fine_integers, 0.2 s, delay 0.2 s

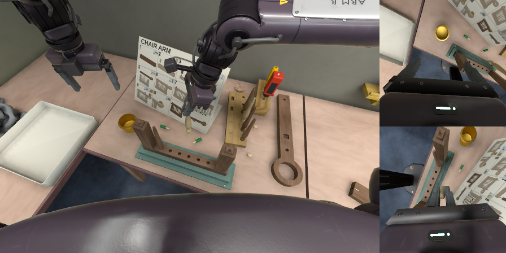R 425 -5 284, -4 34 -94, 99 13 1, 12. L 488 264 334, 0 0 -100, 0 -100 0, 110. Base. Camera 124 -2 684, 51 -2 -86, -4 -100 0
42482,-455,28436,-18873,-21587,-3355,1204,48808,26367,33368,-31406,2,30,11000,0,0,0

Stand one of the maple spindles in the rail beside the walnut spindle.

38196,6439,25885,-16067,-23271,-2994,0,48804,26481,33327,-31406,2,48,11000,10,6,-1
